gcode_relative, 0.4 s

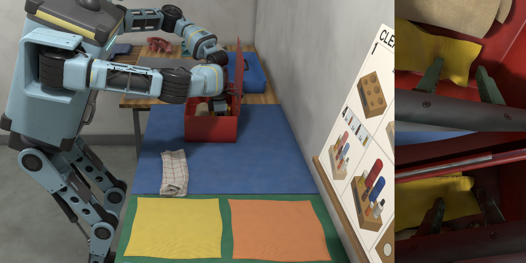R 546 55 36, 12 0 -99, 2 -100 1, 52. L 549 253 35, 9 0 -100, -3 100 -1, 52. Base. Camera 460 -1313 769, -1 87 -48, 100 1 0

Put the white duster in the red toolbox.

T1 G91 G1 X0.4 Y0.7 Z25.0
T2 G91 G1 X0.7 Y-1.2 Z25.5
